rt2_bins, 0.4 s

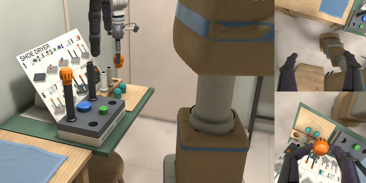R 322 -437 205, 1 0 -100, -13 99 0, 36, tips 0 -25 144, 0 27 146. L 266 222 502, 0 0 -100, 0 -100 0, 126, tips 0 75 146, 0 -74 147. Base. Camera 169 769 666, 5 -89 -45, -100 -6 -1

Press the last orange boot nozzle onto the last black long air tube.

0 165 172 169 128 128 128 213 128 128 128 128 128 128 128 128 128 128 128 128 0 128 128 128 128 128 128 128 128 128
